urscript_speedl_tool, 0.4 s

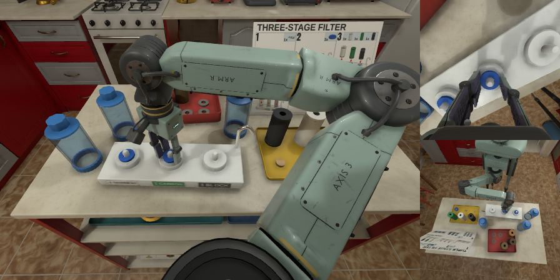R -107 402 317, 0 100 0, 84 0 -55, 38. Base. Head 13 48. Camera 474, 0 74 67, 100 0 0

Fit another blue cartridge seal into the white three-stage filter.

speedl(in_tool([0.000, -0.001, 0.002, -0.01, 0.00, 0.00]), a=5)
rq_move(183)
set_base([0.000, 0.000, 0.000])
set_head([0.00, 0.00])
